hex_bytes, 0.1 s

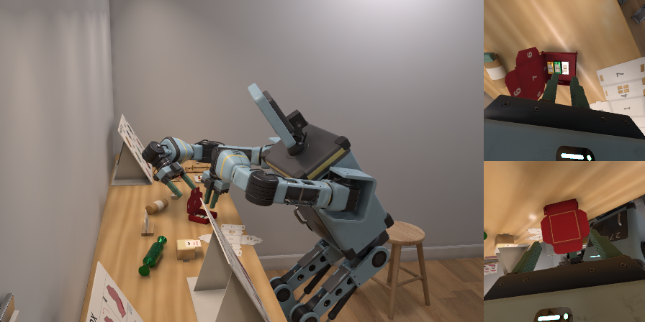R -203 678 1901, 69 64 -34, 44 1 90, 94. L -105 714 1856, -23 97 12, 72 25 -65, 24. Base. Camera 789, 1 28 96, 100 -3 0

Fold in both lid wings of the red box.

8008008008008008002517F88017FD850815589C81800800800
